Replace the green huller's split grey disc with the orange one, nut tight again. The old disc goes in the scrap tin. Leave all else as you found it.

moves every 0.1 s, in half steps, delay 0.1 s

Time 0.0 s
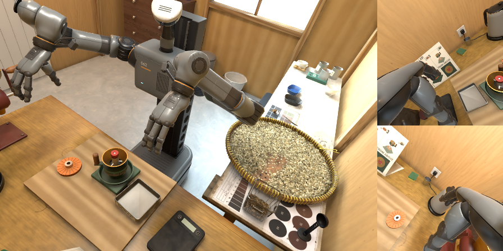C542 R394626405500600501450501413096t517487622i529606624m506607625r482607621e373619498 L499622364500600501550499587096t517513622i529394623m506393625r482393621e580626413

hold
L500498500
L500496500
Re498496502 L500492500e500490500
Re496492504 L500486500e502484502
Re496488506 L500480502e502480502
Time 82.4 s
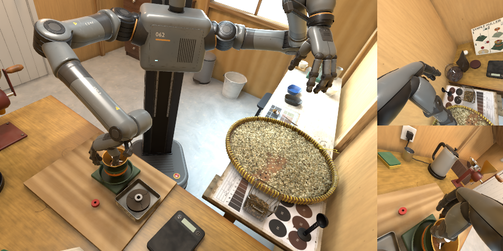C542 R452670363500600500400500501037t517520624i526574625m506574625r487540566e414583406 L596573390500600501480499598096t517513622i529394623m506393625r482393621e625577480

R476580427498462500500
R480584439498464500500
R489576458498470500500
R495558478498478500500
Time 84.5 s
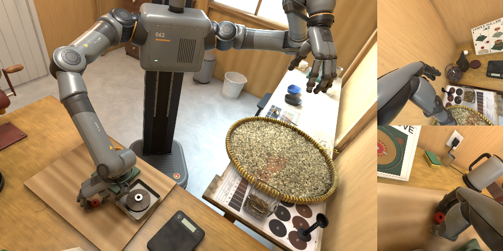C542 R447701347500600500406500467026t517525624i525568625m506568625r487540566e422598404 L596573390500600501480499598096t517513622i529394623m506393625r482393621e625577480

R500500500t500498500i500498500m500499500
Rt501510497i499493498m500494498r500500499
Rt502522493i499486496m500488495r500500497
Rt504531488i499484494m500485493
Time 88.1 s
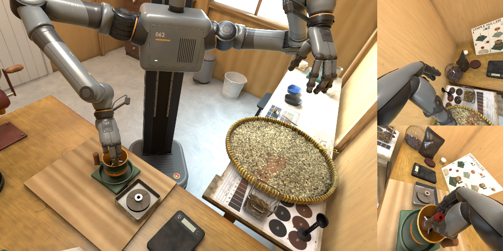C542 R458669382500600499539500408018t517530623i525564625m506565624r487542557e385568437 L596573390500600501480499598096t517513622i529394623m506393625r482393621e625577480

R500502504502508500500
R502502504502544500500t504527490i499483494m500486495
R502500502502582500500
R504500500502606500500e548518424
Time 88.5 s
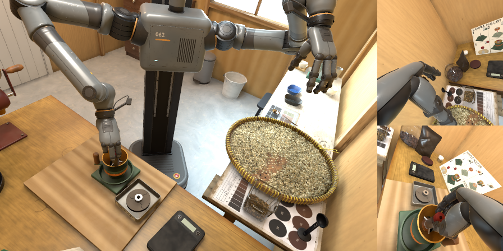C542 R458669382500600500519500402018t516530623i525564625m506565625r486543556e387569433 L596573390500600501480499598096t517513622i529394623m506393625r482393621e625577480

R504500500500618500500
R502500498500622502500t505526490i499484494
R502500498502622502500t505525491i499485495
R500500498502624502500m500487495
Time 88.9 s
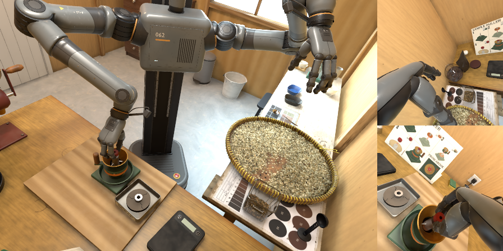C542 R458669381500600500439500421018t516529623i525564624m506564625r486543556e401576416 L596573390500600501481499598096t517513622i529394623m506393625r482393621e625577480

R500500498500624500500t504525491e562538450
R500500496500622500500m500488495
R500500496502622500500
R498500498502622500500
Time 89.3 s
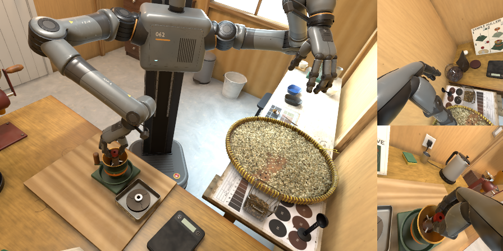C542 R458669381500600500400500498018t516529623i525564625m506564625r486543556e411584408 L596573390500600501481499598096t517513622i529394623m506393625r482393621e625577481

R498502498500622500500
R498502500500622500500
R496502500502622500500
R496502500502624500500
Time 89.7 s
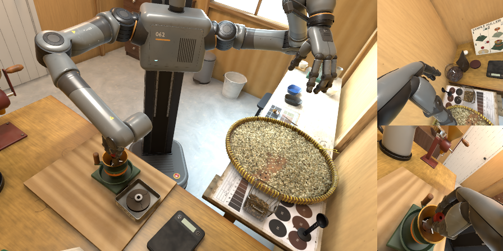C542 R457669381500600500436500577018t517529623i525564625m506564625r486543556e410592409 L596573390500600501481499598096t517513622i529394623m506393625r482393621e625577481

R496502502500624500500
R496502502500622500500
R496502502500622498500
R496502502502622498500
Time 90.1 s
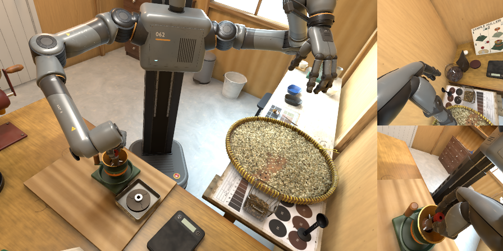C542 R457669381500600500519500598018t517529623i525564625m506564624r486543556e399595417 L597573390500600501480499598096t517513622i529394623m506393625r482393621e625577481

R496500504502624500500
R496500504502624500500
R498500504500622498500
R498500504500622498500
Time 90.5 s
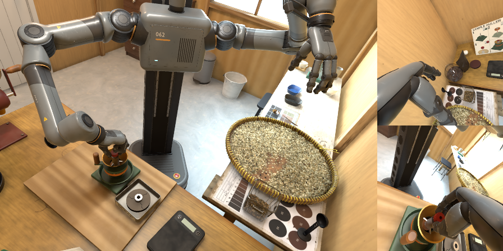C542 R457669382500600500589500546018t516529623i525564625m506564625r486543556e385590432 L597573390500600501480499598096t517513622i529394623m506393625r482393621e625577481

R498500504500620498500t504522493i499487496m500489496
R498498504502588498500t502510497i500494498m500495498
R498498502502540498500t500499500i500500499m500499500
R498498502500512500500i500501500m500500499
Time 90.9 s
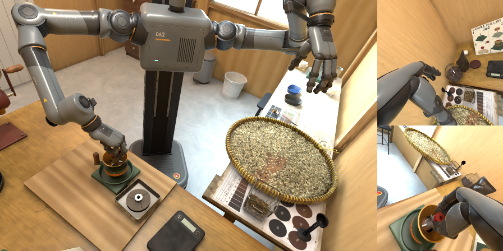C542 R457669382500600500597500477019t516529623i525565625m506566625r486543556e380583442 L597573391500600501480499598096t517513622i529394623m506393625r482393621e625577481

Rt500498500i500501500m500501499
R498498502500502500500t501498500i500501500m500501499
R500498502t500496500i500503500m500502500
R500498500500466500500t501495501i501506500m500505500r500498504
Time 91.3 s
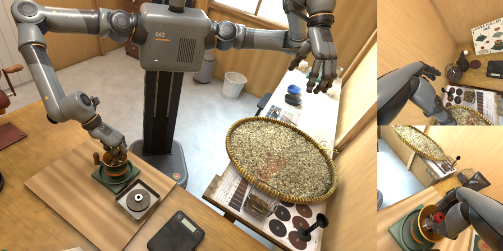C542 R457669382500600500597500474025t516527623i525567625m506569625r486543556e380582442 L596573390500600501481499598096t517513622i529394623m506393625r482393621e625577480

R500500500500416500500r500497506
R500502498500388500500i500503500r500498507e534548435
R500500496500380500500t500499500m500500499r500499506
R500498496500378502500m500499500r500500504
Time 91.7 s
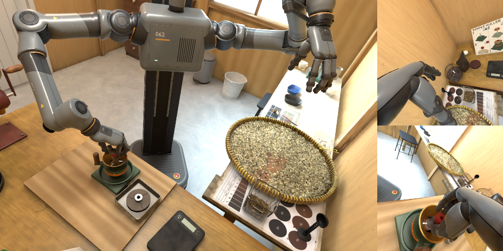C542 R457669382501600499594500534034t517522624i526573625m506573625r487540563e386591431 L596573390500600501481499598096t517513622i529394623m506393625r482393621e625578480

R500500498500378502500i500499500r500500503
R500500500500378502500
R500500498500378504500
R502498496498378504500e566492444
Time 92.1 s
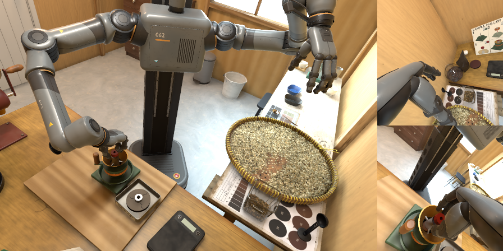C542 R457669382502600500532500595033t517522624i526572625m506572625r487540567e400596416 L596573390500600501480499598096t517513622i529394623m506393625r482393621e625577480

R502500496498378502500
R502498498498378502500
R502498498498378504500
R502498498498378504500e529452479
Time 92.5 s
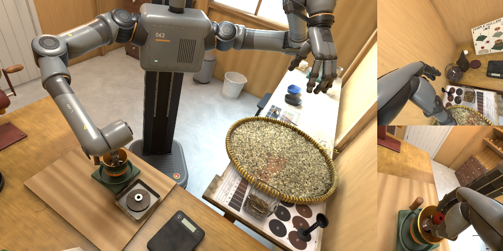C542 R457669381502600500446501584033t517522624i526572625m506572625r487540567e410592409 L597573390500600501480499598096t517513622i529394623m506393625r482393621e625578480

R504500498498378502500
R504498498498378502500
R502498500498378502500
R502498502498378500500
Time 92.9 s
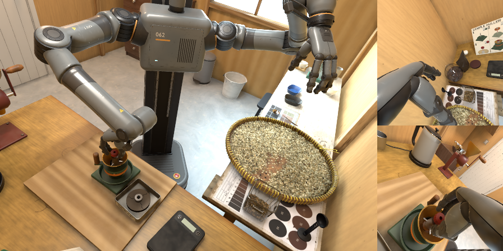C542 R458669381500600501400500509033t517522624i526572625m506572625r487540567e410583408 L597573390500600501480499598096t517513622i529394623m506393625r482393621e625577480

R502500502498380500500
R502500504498380500500
R502498504498380500500
R500498504500380500500
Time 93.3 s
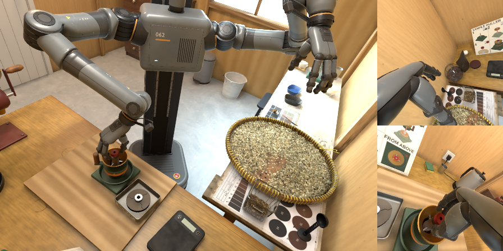C542 R458669381500600500431500428033t517522624i526572625m506572625r487540567e399575417 L596573390500600501481499598096t517513622i529394623m506393625r482393621e625577480

R500500504500380500500t500501500i500498500m500499500
R500500506498388498500t500505500i499494500m500495500
R498500506500398498500m500495500
R496498506500414498500t500505500i499494500m500495500e472478557
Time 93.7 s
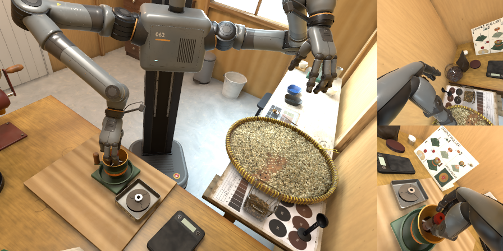C542 R458669382499600500509500400028t517524624i525568625m506569625r487540567e387569434 L596573390500600501481499598096t517513622i529394623m506393625r482393621e625577480

R498498502500450496500t500504500i500499500m500500499
R502498500500482496500t500504500m500500499
Rt500501500i500497499m500499499
Rt501511497i499491498m500492498r500500499
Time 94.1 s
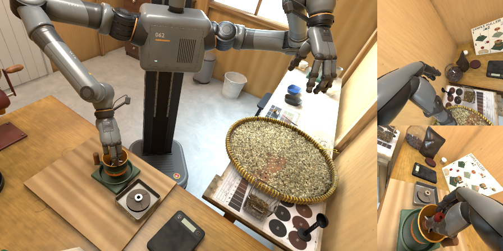C542 R458669382500600500540500408023t517529624i525567625m506569624r487540567e385567437 L596573390500600501480499598096t517513622i529394623m506393625r482393621e625577480

R500500500500512500500t503523492i499486496m500486496r500500497
R500500500502548500500t503527489i499484495m500484494
R500500500502586500500t504529488i499483495m500484494r500500497
R502500498500608500500i499483494r500500497
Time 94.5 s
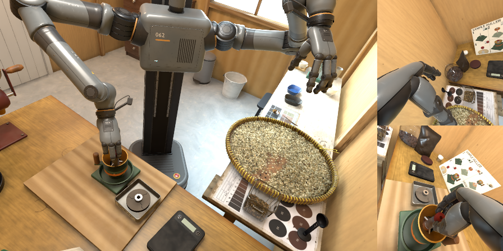C542 R458669382500600501518501402018t516531623i525565625m506567624r487540564e388569432 L596573390500600501480499598096t517513622i529394623m506393625r482393621e625577480

R502500496500618500500r500500497
R500500496500622502500r500500497
R498500496502622502500t504527489i499485495m500485494r500500497
R498500496502622502500
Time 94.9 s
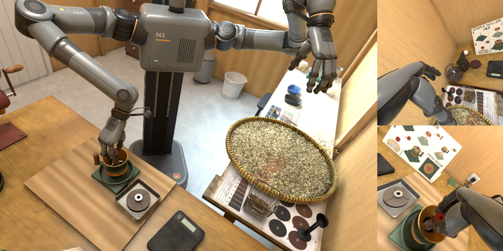C542 R458669381501600500437500422018t516531623i525564625m506566624r487540560e401577415 L596573390500600501480499598096t517513622i529394623m506393625r482393621e625577480

R498500498502622502500t504525490i499486496m500487495r500501498e561540452
R498500498500620500500
R496500498500620500500t504524491i499487496m500488495r500501499
R496500500502620500500t504523491r500501499
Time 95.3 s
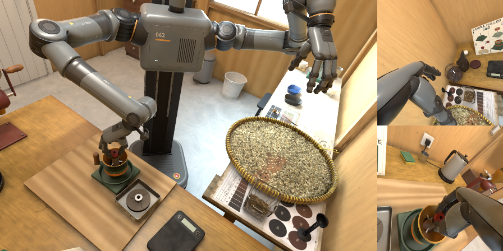C542 R458669380500600500400500501018t516530623i525564625m506566624r487541558e411586408 L596573390500600501480499598096t517513622i529394623m506393625r482393621e625577480

R496500502502620500500t504523492i499488496r500501499
R496500502500620500500r500501499
R496502502500620498500
R496502504500620498500e469520521
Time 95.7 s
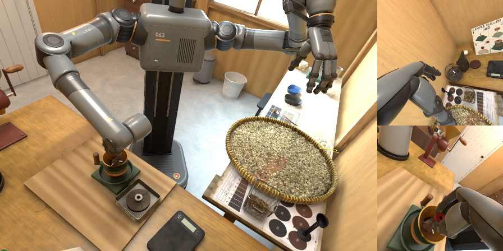C542 R457669380500600500439500579018t517530623i525564625m506566624r486542557e410593409 L596573390500600501481499598096t517513622i529394623m506393625r482393621e625577480

R496500504500620498500t503524491
R496500504500620500500
R498500504500620500500t503526490i499487495
R498500504500620498500
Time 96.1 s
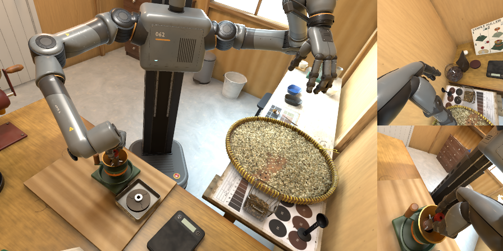C542 R457669381499600500523500597018t516530623i525564625m506566624r486543557e399595417 L596573390500600501480499598096t517513622i529394623m506393625r482393621e625577481

R498500504500620498500t504527489i499486495m500487495
R500500504498620498500t505529488m500486494
R500500504498620498500i499485495m500485494
R502500504498620498500
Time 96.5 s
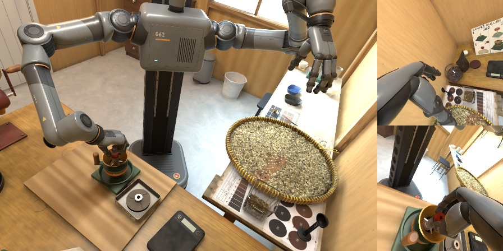C542 R457669382499600500590500543018t516531623i525564625m506566624r486543557e385590433 L596573390500600501481499598096t517513622i529394623m506393625r482393621e625577481

R502498502500616500500t504525491i499487496m500487495
R502498502498580498500t501511497i500494498m500494498
R500498500498534498500t500499500i500500499m500501500
R500498500498508500500t500499500i500501500
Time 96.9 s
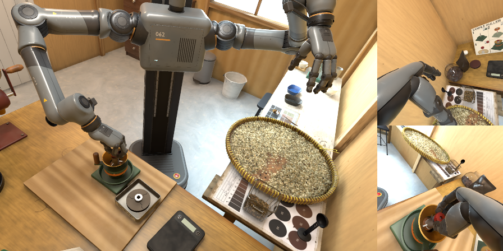C542 R457669382500600500597500476019t516530623i525565625m506567625r486543557e380583442 L597573391500600501480499598096t517513622i529394623m506393625r482393621e625577481

Rt500499500i500501500m500501500
R500500500498500500500t500498500i500502500m500502500
R500500502500498500500t500496500i500504500m500504500
R500500502500462500500t500493500i501506500m500505500r500499505
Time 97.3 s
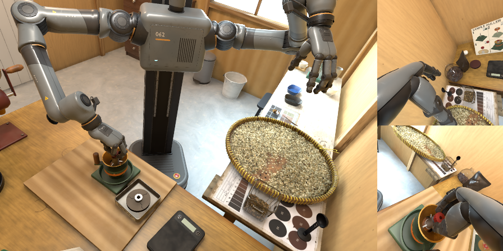C542 R457669382500600500597500474024t516527623i525567625m506570625r486543557e380582442 L596573390500600501480499598096t517513622i529394623m506393625r482393621e625577481

R500500500500414500500t501495500m500502500
R500502498500386500500i500502500r500499505
R500502496500378500500r500499505
R500502496498376502500r500499505
